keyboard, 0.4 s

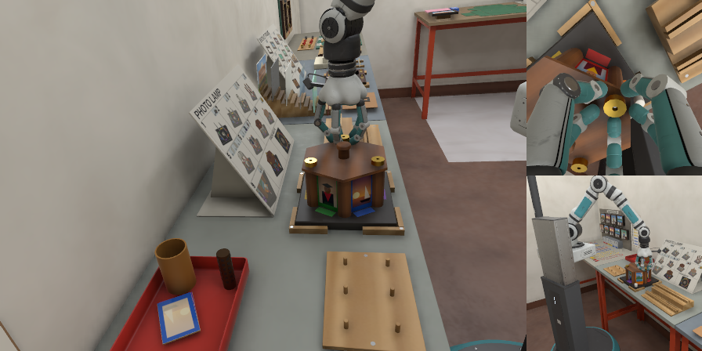R 148 367 821, 0 100 0, 99 0 -16, 37, tips 0 -27 146, 25 -9 146, 16 21 147, -16 21 147, -25 -8 146. Base. Camera 502, -6 48 88, 99 12 0

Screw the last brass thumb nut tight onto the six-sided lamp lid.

> d2 r38 w8 z17 thumb 0 -10 0 index 10 -3 0 middle 5 8 0 ring -5 8 0 little -10 -3 0
